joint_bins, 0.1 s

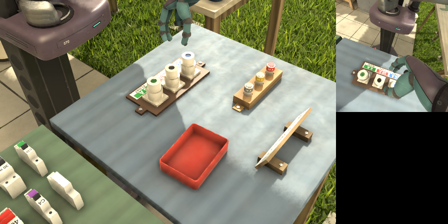R joints -66 75 -94 87 53 113 168, 447 106 141, 18 -35 -92, -96 13 -24, 50, tips 15 14 124, 24 79 125, 6 79 125, -10 40 66, -22 39 60. Torso joints 683. Camera 937 -513 659, -46 54 -71, 79 62 -5

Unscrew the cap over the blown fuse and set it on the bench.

131 126 132 128 128 127 127 125 128 129 128 128 127 128 128 128 128 128 128 128 128 128 128 128
